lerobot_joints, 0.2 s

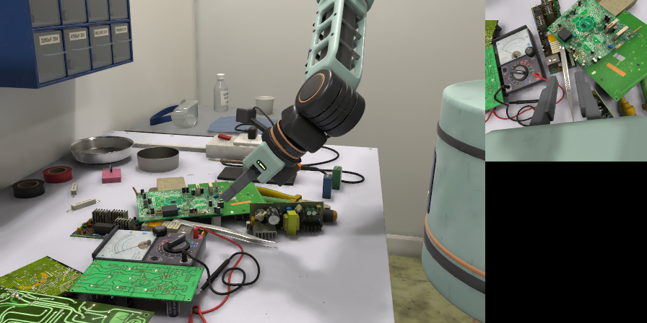R joints 31 84 48 138 13 -72 117, 452 161 77, 66 21 -72, 30 -95 0, 26. Torso joints 225. Camera -27 751 388, 57 -76 -31, -80 -60 0
{"j1.pos": 30.9, "j2.pos": 84.4, "j3.pos": 47.7, "j4.pos": 138.3, "j5.pos": 12.9, "j6.pos": -72.1, "j7.pos": 116.8, "grip.pos": 32, "t1.pos": 224.8}

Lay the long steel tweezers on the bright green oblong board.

{"j1.pos": 30.3, "j2.pos": 86.0, "j3.pos": 47.1, "j4.pos": 138.6, "j5.pos": 10.2, "j6.pos": -75.3, "j7.pos": 117.9, "grip.pos": 32, "t1.pos": 224.9}
